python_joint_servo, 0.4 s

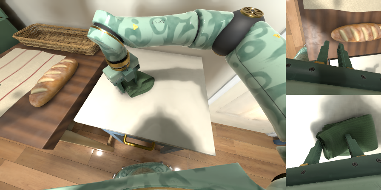R joints 113 6 -90 96 -129 117 15, 492 24 841, 7 -10 -99, 58 -80 12, 57. L joints 152 79 -99 134 -126 136 -119, 408 348 980, 22 13 -97, 82 -56 12, 22. Torso joints 148. Base. Head -6 57. Camera 229 -7 1164, 54 -6 -84, -11 -99 0
right.servo_j([1.975, 0.100, -1.579, 1.669, -2.251, 2.040, 0.254])
right.gripper.move(0.057)
left.servo_j([2.653, 1.376, -1.729, 2.347, -2.203, 2.366, -2.083])
left.gripper.move(0.022)
torso.move(0.148)
base.move(0.000, 0.000, 0.000)
head.move(-0.108, 0.996)

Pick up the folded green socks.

right.servo_j([1.972, 0.098, -1.582, 1.670, -2.254, 2.040, 0.262])
right.gripper.move(0.017)
